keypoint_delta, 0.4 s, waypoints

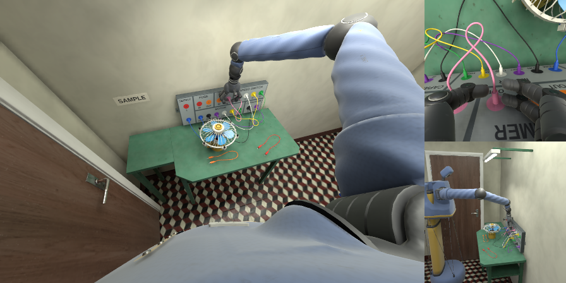R 124 654 860, -4 99 16, -99 -2 -12, 22, tips 0 -23 159, 15 21 160, -15 23 160. Base. Head -12 53. Camera 854, 0 80 60, 100 0 0

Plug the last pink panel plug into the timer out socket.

R495478478495499496504499498t500500500i500500500m500499501 B500500500
